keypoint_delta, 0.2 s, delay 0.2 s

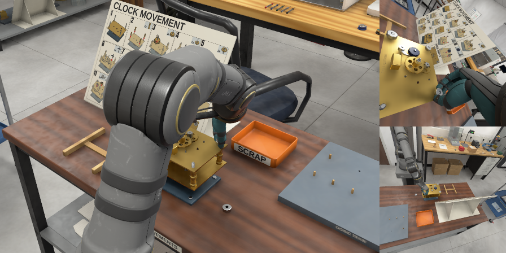R 62 583 784, 2 100 -1, -2 1 100, 11, tips 13 28 104, 20 53 105, 5 51 105. Base. Camera 702, 0 57 82, 100 1 0

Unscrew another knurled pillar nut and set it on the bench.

R501499500512501522481500484t500510497i499491497m500494498 B500500500
